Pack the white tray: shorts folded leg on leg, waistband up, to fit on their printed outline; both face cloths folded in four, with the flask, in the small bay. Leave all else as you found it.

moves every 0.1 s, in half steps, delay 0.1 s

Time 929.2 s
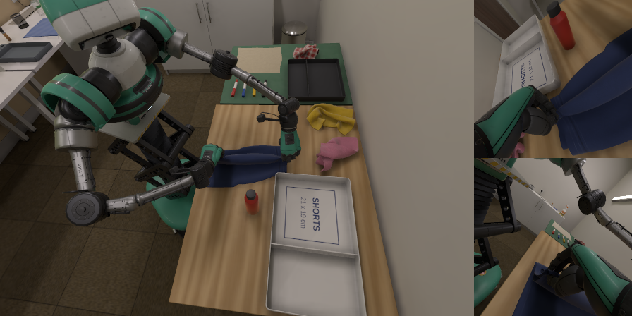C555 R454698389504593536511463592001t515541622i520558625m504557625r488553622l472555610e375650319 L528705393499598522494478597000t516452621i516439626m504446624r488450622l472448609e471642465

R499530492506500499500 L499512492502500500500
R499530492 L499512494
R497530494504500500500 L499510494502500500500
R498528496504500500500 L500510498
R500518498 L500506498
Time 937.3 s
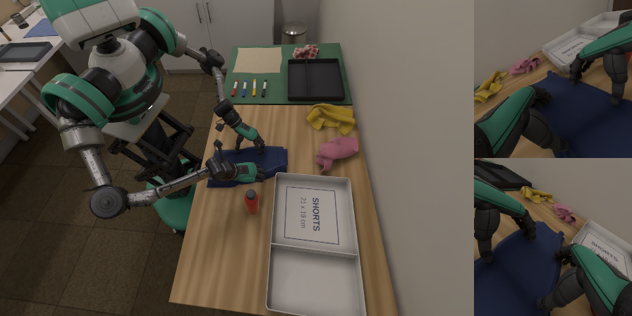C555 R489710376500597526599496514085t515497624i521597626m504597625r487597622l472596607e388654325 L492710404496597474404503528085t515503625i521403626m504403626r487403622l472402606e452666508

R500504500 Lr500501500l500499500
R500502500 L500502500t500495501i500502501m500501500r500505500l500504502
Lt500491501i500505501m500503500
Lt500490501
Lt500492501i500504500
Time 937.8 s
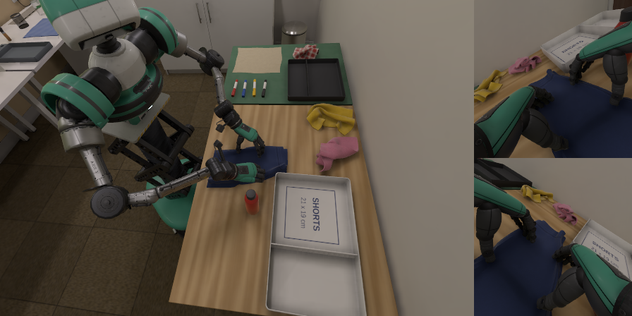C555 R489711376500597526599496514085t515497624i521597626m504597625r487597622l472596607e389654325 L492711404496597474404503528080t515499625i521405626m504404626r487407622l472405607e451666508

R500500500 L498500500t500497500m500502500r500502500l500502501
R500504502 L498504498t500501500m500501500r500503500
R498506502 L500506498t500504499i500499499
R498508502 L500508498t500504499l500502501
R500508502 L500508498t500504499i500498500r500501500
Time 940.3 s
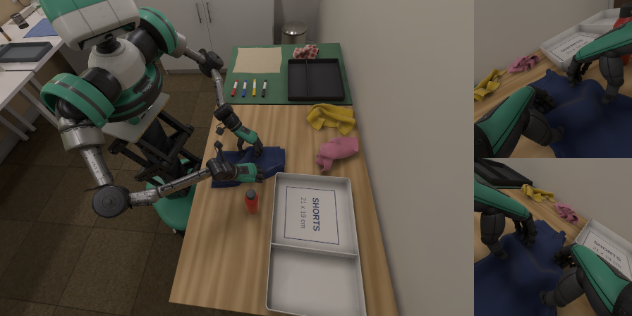C555 R490713377501597526599495514067t516506625i521590626m504588625r487590622l472591609e389655326 L491714402497597474404504528044t516480624i521422625m504420625r488421622l472422609e451667506

Rt499496500m499501501r500499500l500499500 Lt500501500r499500500
Rt499500500m499500500r500496500l500497501 Lt500502500i500499500m500501500r499498500l500499500
Rt500510501i500496500m500497500r500494500l500497500 L498510502t499507500i500495500m500495500r500493500l501495501
Rt500518500i500492500m500495500l499499499 Lt499512500i500491500m500491500r500490500l501489501
Rt501522499i500490500m500494500l499500499 Lt499512500i500491500m500490500r500489500l501488500
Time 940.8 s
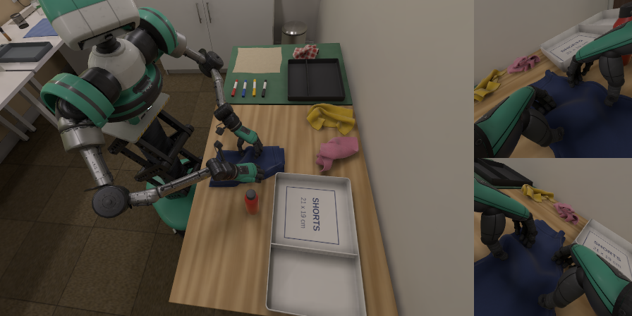C555 R489713377501597525599496514069t515504625i521588626m504588625r487586622l473585610e389655326 L491714402497597474404504528048t515484624i521420625m504421625r488421621l473422610e451667507

Rt500520499i500491500m500493500r500497500l499500499 Lt500511500i500494500m500491500r499490500
R500510500t500512498i500493499m500491499r500493500l499496498 Lt500508500m499494500r499492500l499495499
Rt499505499i500494499m500489500r500490500l499493498 Lt500506500m499496500r499494501
Rt499500499m500490500r500490500l499494498 Lt499502500i500501500r499498501
Rt499497500i500499500m500494500r500495500 Lt499496500i500502500m500500501r499505501l500504500
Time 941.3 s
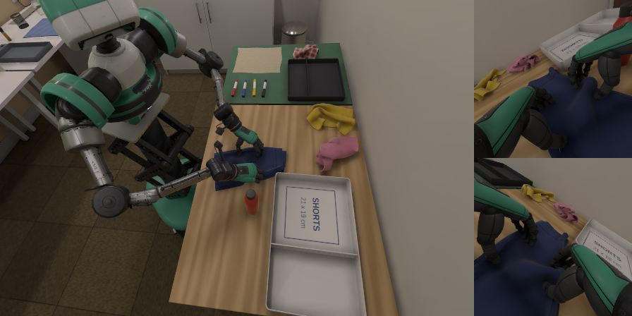C555 R490713377501597525599495514037t516524623i521575625m504579624r487576622l473576610e389655326 L491714402496597474404504528069t516495624i521413625m504411625r488411621l472411609e451667507

Rt499492501i500505501m500502501r500504500l500505501 Lt500488500i500506500m500504500r500506500l500505500
Rt499486501i500510501m499508501r500512500l501508500 Lt500480499i500509500m500506500r500506500l500504500
Rt499486501i500510500m499509501r500512500l500511500 Lt501479498i500510500m500507500r500506500l499501499
Rt499487500m499510501 Lt500486498i500508499m500507500r500508500l499502498
Rt499489500m500508501 Lt500494499i500506499m500508500r499511500l499505498
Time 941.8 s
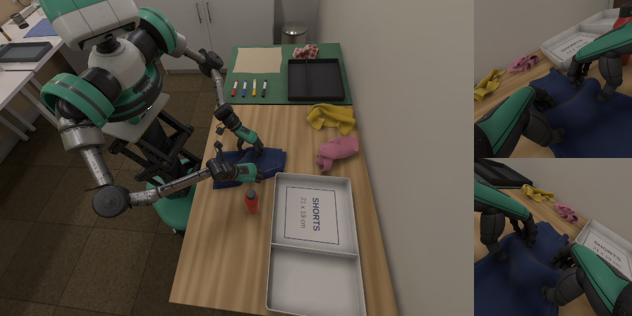C555 R490713377501597525599495514055t516513624i521584625m504581624r487584622l472586610e389655326 L491714402497597474404504528042t516476623i521423625m504416625r488415621l473420611e451667507

Rt499491500m500507501 Lt499500500m500507500r499512500l500506498
R498510500m500506501 Lt499502501l500505499
Rt498496500 Lt499503501i500500501m500503500r500507500
Ri500499500m499504501r500499500l500501499 Li500500501m500502500r500506500l500503500
Rt499501500m499501501r500496500l500496500 Lt500503500i500499500m500501500r500503501l499500500
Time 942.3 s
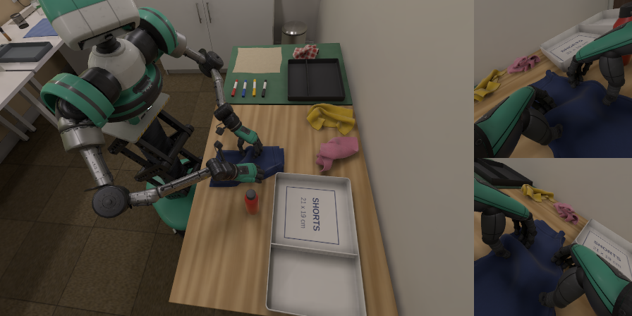C555 R490713377501597525599495514066t516505624i521585625m504587625r487586622l472588610e389655326 L491714402497597474404505528036t516476624i521427625m504424625r488426621l473427609e451667507

Rt500510500i500495500m500498500r500495500l500495500 Lt500507500i500495500m500497500r500497501l500494500
Rt500518499i500491500m500495500 L498512500t499511500i500491500m500493500r500491500l500488500
Rt501523498i500489500m500494500r500497500l500498500 Lt499511500i500491500m500493500r500490500l501491500
Rt500519498i500490499m500492500r500495500l500496500 L500510502t499510500i500494500m500494500r499490500l500494500
Rt500509499m500491500r500493500l500493500 L502508502t500508501m500495501r499491501l500497500
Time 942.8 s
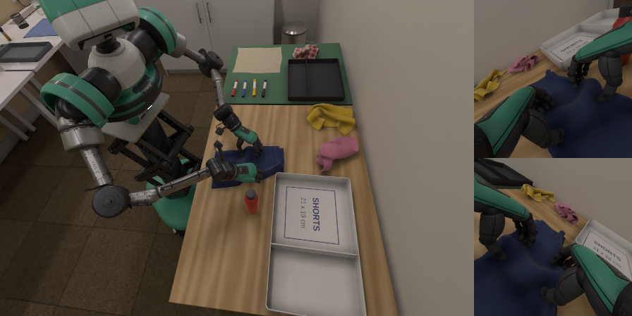C555 R489713377501597525599495514042t516523623i521575625m504584625r487580622l472582610e389655326 L491714402497597474404504528053t515486624i521418625m504419625r488421621l473417610e451667507

Rt499501500i500496500m500491500r500491500l500491500 Lr499492501
Rt499497501r500493500l500493500 Lt500501500i500501500r499496501
Rt499496501i500500501r500497500l500497500 Lt500496500i500502500m500501500r500504500l500505500
Rt499492501i500505501m499500501r500504500l500504500 Lt500488499i500505500m500503500r500506500
Rt499488501i500510500m499503501r500510500l500509500 Lt501481498i500509500m500505500
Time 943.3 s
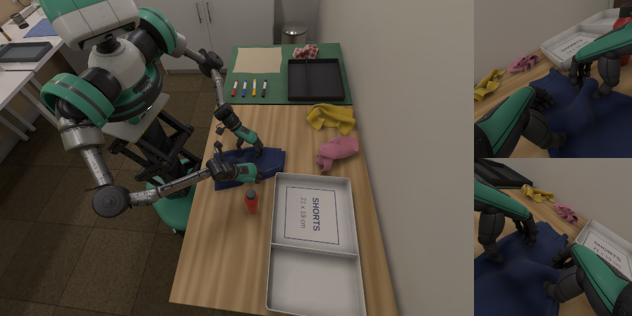C555 R490713377501597525599495514033t516526624i521570625m505577624r487571622l472573610e389655326 L491714402497597474404504528059t515490624i521418625m504415625r488416621l472416610e451667506

Rt499488501i500510500m499504501r500510500l500509500 Lt501479497i500510499m500506499r499505500l500502500
Rt499489500m499505501r500508500l500506499 Lt500487498m500507499r499507500l500504500
Rt499491500r500503500 Lt499496500i500504500m500507500r500509500l500507500
Rm500505501 L498510502t499502501r500510501l500507500
Rt499497500i500499500m500503501r500499500l500499500 Lt499504501l500505500
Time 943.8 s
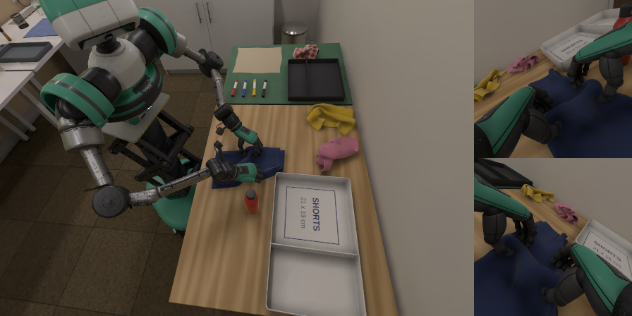C555 R490713377501597526599495514052t516513624i521581625m504579624r487582622l472583609e389655326 L491714402497597474404504528029t516470623i521429625m504424625r488424621l472425610e451667506

Rt500504500m500501501r500494500l500495500 Lt500504501i500499500r500505500l500502500
Rt500511500i500496500m500499501 Lt500508501i500496500m500498500r499500500l500496500
Rt500517498i500493499m500497500l500496500 Lt499511501i500493500m500496500r499495500l500492500
Rt500518497i500492499m500496500r500497500 Lt499511501i500493501r499494500l500492500
Rt500511498m499495500r500496500l500497500 L500510502t499509501m500496501r500494500
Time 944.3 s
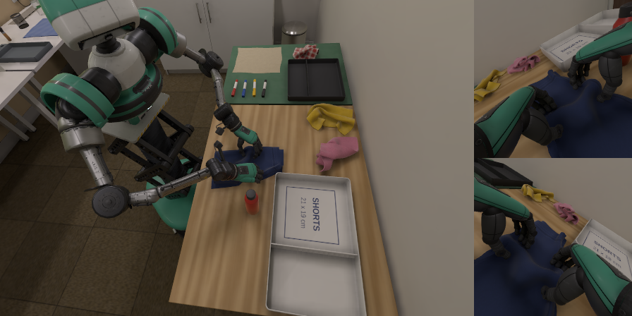C555 R489713377501597525599495514043t516520624i521577625m505579624r487577622l472578609e389655326 L491714402497597474404505528038t516478624i521426625m504424625r488426621l472424610e451667507

Rt500502500r500495500l500496500 Lt499507500i500498500r500494501
R498510500t499497501m499495500r500495500l500495500 Lt499506500m500497501
Rt499496502i500500501m500496501l500496500 Lt499503500i500501500m499498501r499497501l500499500
R498512498t499496501i500501501m500498501l500498500 Lt500496500i500502500m499500500r499504501l500504500
Rt499494501i500502501m500500501r500502500l500503500 Lt500488499i500505500m500502500r499505500l500506500
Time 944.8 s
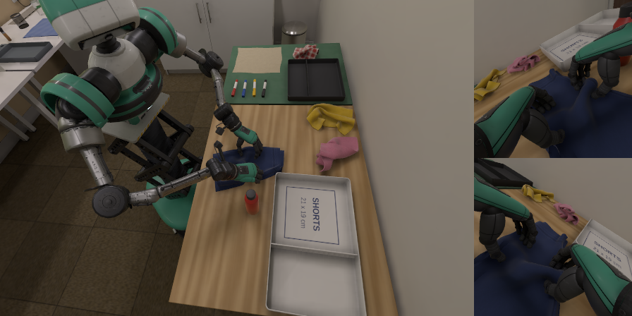C555 R490713378502597525599495514031t516528623i521572625m504575624r487571622l472573609e389655326 L491714402497597474404504528049t515486624i521421625m504422625r488422621l472419610e451667507

Rt499491501i500504500m500502501r500506500l500506500 Lt501482497i500508499m500504499
Rt499491501l500506500 L500510502t501483497i500508499m500505499r500505500l500503499
Rt500491501m499502501r500506500l500504500 Lt500491498m500505499r500506500l500504500
Rt499492500m499503501r500503500 Lt500499500i500502500m500504500r500507500l500504500
Rt499492500r500501500 Lt499503501r500507500l500504500
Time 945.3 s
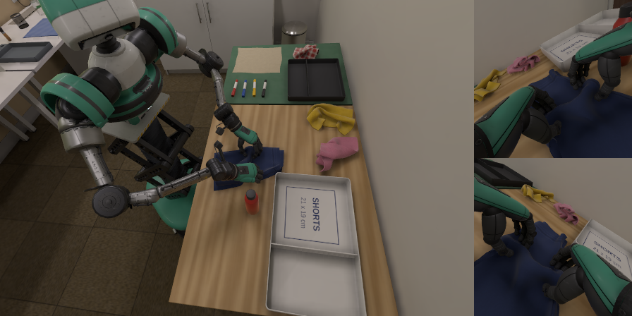C555 R490713377501597526599495514040t516520624i521576625m505575624r487577622l473579609e389655326 L491714402497597474404504528024t516468622i521431624m504427624r488426621l472427609e451667506

Rt499496500r500499500l500499500 Lt499504502i500499501l500503500
R498510498t499502500i500499500m499501501r500494500l500495500 Lt499504501l500501500
Rt500510499i500496500m500499501 Lt500506501i500497500m500499501r499500500l500497500
Rt501517497i500492499m500497500l500496500 Lt500508501i500496500m500498501r499496500l500494500
Rt501519496i500491498m500496500 Lt500508501i500496500m500497501l500493500
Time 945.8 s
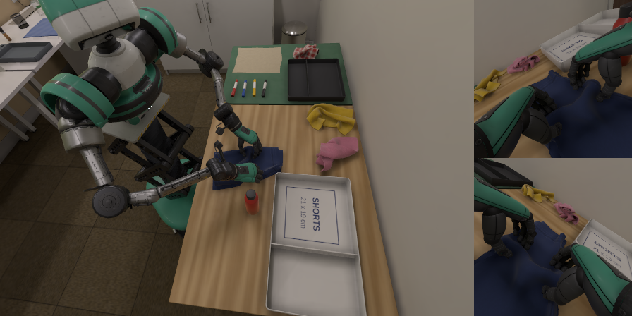C555 R490713377501597526599495514040t516520624i521575625m504575624r487573622l473575609e389655326 L491714402497597474404504528029t515473623i521430625m504428625r488429621l472430609e451667506

Rt500512498i500494499m499495500r500497500l500497500 L500510502t499507500r499496501
Rt499502500i500498500r500496500l500496500 Lt499503500i500501500m500499500r499498501l501500500
R498512500t499497502i500501501m499497501r500497500l500498500
Rt499492502i500503501m500499501r501500500l500501500 Lt500496500r500504501l500505500
Rt499488502i500504501m500500501r500503500l500504500 Lt500490499i500504499m500502500l500505500
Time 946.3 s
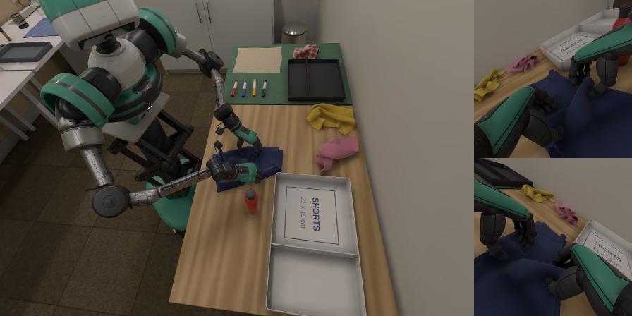C555 R490713378502597526599495514022t516533623i521568625m504572624r487569622l473571609e389655327 L491714402497597474404504528037t515479624i521427625m504427625r488428621l473425609e451667506

Rt499489502i500504501r500504500 Lt501484497i500506499m500503500
Rt500490501 Lm500503500r499503500l500503500
Rt500495501i501500500m499502502r500501500l500499500 Lt500494499m500503500r499504500l500503500
R496512498t500499501i500499500r500498500l500497500 Li500502500m500503500r499505500l500503500
Rt500506500i500496500m500501501r500495500l500495500 Lt499502501i500501500r500501500l500503500
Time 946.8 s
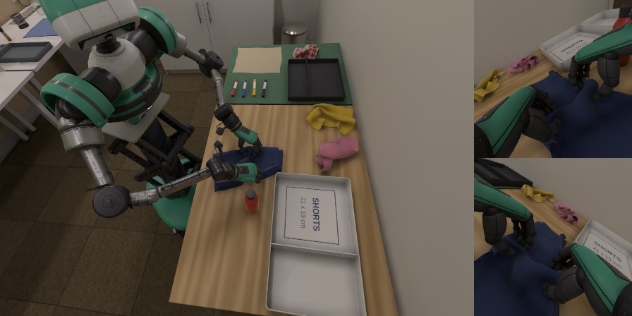C555 R490713378501597526599495514033t516523624i521571625m504572624r487572622l473574609e389655327 L491714402497597474404505528019t516466622i521433624m504430625r488430621l472431609e451667506

R496512498t500513498i500493499m500499500 Lt499503501i500500501
Rt501516496i500491498m500497500r500496500l500497500 Lt500504501l500502500
R498510498t501516495i500491497m500495499r500497500l500497500 Lt500501501m500502500l500502500
Rt500509497i500494499m500495500r500497500l500497500 Lt500501501r499499501
R498510498t500507498i500495499m500495500 L498512502t500494499i500503499m500504500r499500500
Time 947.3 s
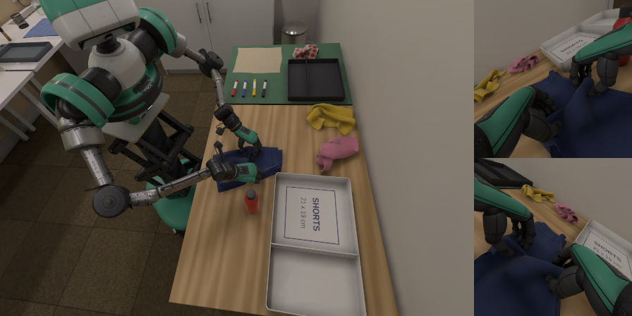C555 R490713378501597526599495514010t517540621i521562624m505570624r487566622l473567609e389655326 L491714402497597474404504528021t516469624i521433625m504432625r488431621l472434609e451667506

Rt500506498m499496500r500498500l500498500 Lt501488496i500507498m500506499l500501500
R496512498t500507498i499495499m499495500r500497500l500498500 L498510502t501485495i500509498m500506499r500501500l500502500
Rt500507498l500498500 Lt501488496i500507498m500506499
Rt500508498i500494499m500495500l500498500 Li500505499m500505499l500502500
Rt501508497r500498500l500498500 Lt500494498i500505499m500505499
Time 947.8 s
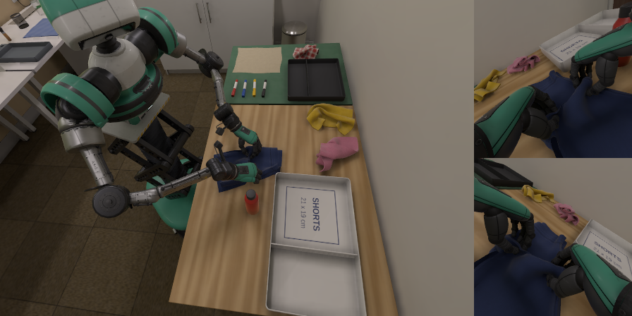C555 R490713378502597526599495514007t517541621i521561625m504567624r487563622l473563609e389655326 L491714402497596474404504528004t517457620i521440624m504437624r488432620l472437609e451667506

Rt501509497i500493498m500495500r500497500l500498500 Lt500494498m500505499l500502500
Rl500498500 L498512502t500493498i499506499m500505499
Rm500495500 Li499506498m500505499l500502500
Rt500510496i499492497r500498500l500499500 L498510504t500492498
Rm500495499 Lt500492497i500507498m500506499l500502500
Rl500499500 L500512502t500492497
Ri500492498 Lt500492497
Li500508497m500506498r499500501l500501500
L498510504t500491496
Rr500498500
L498512502r500501500
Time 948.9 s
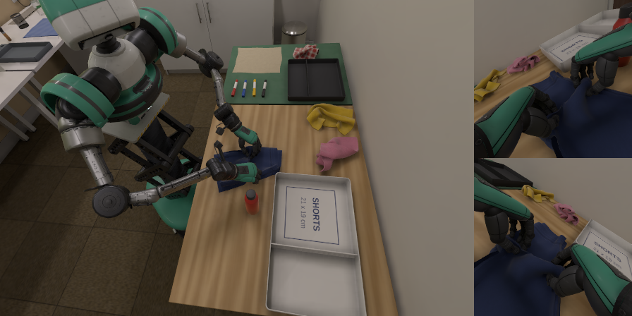C555 R490713378502597525599495514006t517541622i521560625m505564624r487560622l473560609e389655326 L491714402497596474404504528002t517456621i521441624m504439625r488433621l472441609e451667506

hold
hold
Rt501511496
hold
Rm500496499
Ri500491497r500498499l500499500
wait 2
R498508498r500498500 L498508504
R496504497501502506500 L498504504
R498498496 L498500504502500504500
R498494498501500506500 L500494504
R498488498m500496499 L500488502500498502500
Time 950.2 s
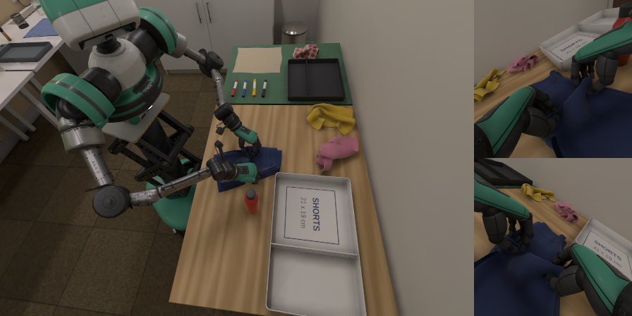C555 R489713377499597526599498514006t517541622i521560625m505564624r487559622l473560609e389655326 L491713403495597475404503528001t517456621i521441624m504440625r488433621l472441609e451667507

R500484498 L500484502
R500480498 L500482502r500501500
R500480500m500496499 L500480502
R500480500 L500478502
R500478498 L500476502
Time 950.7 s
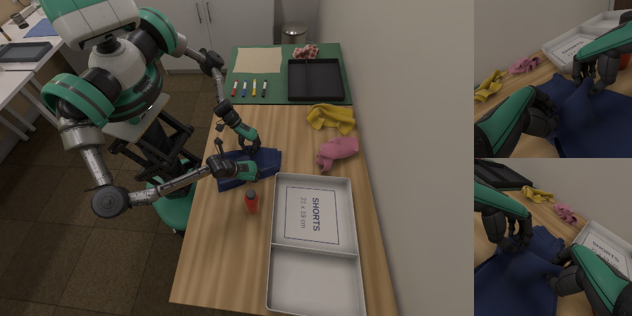C555 R489708377498597526599498514005t517541622i521560625m505562624r487558622l473560609e389653325 L491708403495597474404503527001t517456621i521441624m504441624r488434621l472441609e452666507

R500476498t500512495r500499500 L500476502
R500474498 L500474502
R502472498 L500472500r500501500
R502470498 L500470500
R500470498l500499500 L500468502
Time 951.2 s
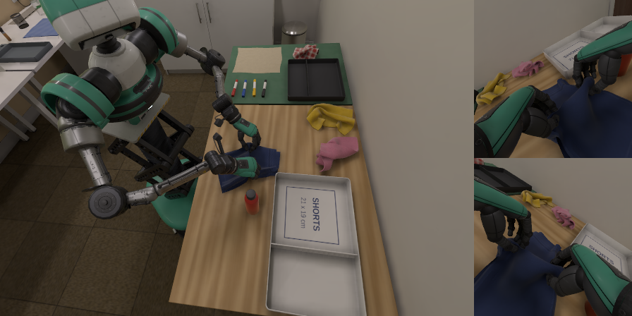C555 R489701377498597526599498514005t517541622i522560625m505562624r487558622l473560609e390651324 L491701403495597474404502527001t517456621i521441624m504441624r488435621l472441609e453665507

R500468498 L500468502
R500476498 L500478502l500501500
L500490502
hold
R500500498500502500500i499490497
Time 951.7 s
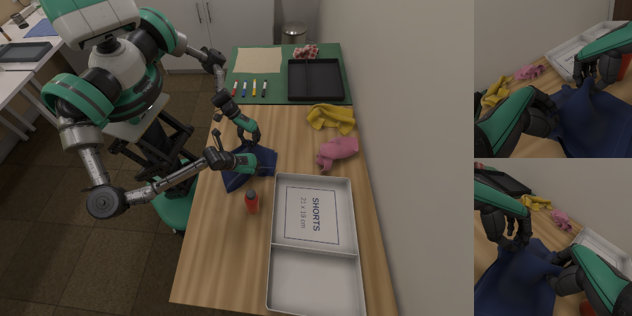C555 R489696377498597526599498514005t517541622i522560625m505562624r487558622l473559609e390650323 L491696403495597474404502527001t517456621i521440624m504441624r488435621l472442609e454664507

hold
hold
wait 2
R500490498 L500488500e510492501
R500478498 L500476500e512488499
R500470500 L500470500
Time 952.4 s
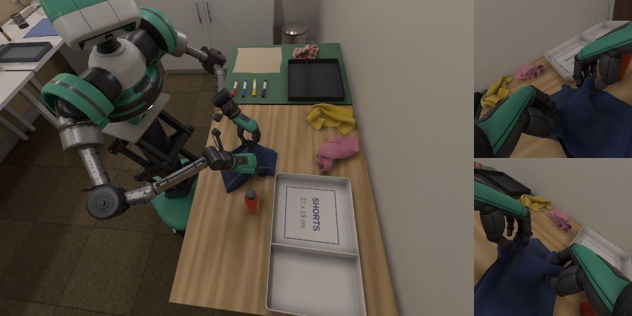C555 R489695377498596526599498513005t517541622i521560625m505562624r487558622l473559609e390649323 L492695403495597474404503527001t517456621i521440624m504441624r488435621l472442609e456663507

R500468500500498498500 L500468500500502500500
R500470500 L498470500
R500470500 L500470500
R500470500 L500468500502500498500
R500468500 L500468500
